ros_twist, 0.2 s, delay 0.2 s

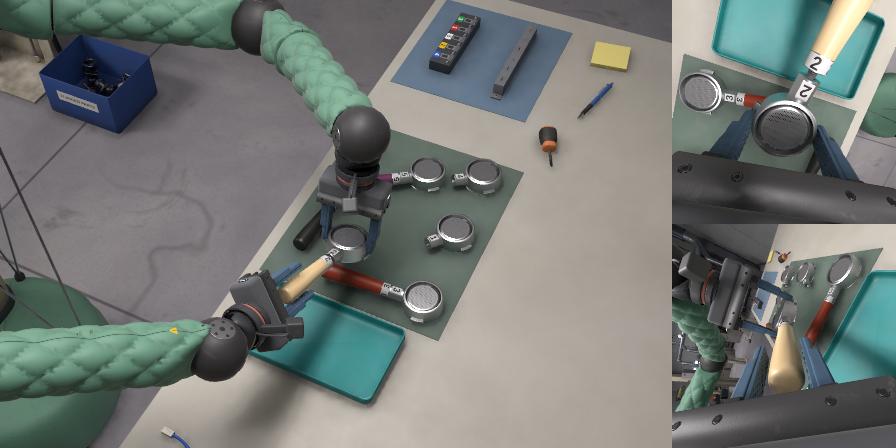R 904 115 165, 0 94 -34, 60 -27 -75, 39. L 905 257 126, 0 -21 -98, -98 -19 4, 69. Camera 1434 -529 1291, -37 53 -77, 84 54 -3

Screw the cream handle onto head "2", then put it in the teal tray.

right_twist: {linear: {x: 0.001, y: 0.003, z: 0.001}, angular: {x: 0.02, y: -2.11, z: 0.78}}
right_gripper: {position: 0.039}
left_twist: {linear: {x: 0.000, y: 0.000, z: 0.000}, angular: {x: 0.00, y: 0.00, z: 0.00}}
left_gripper: {position: 0.059}
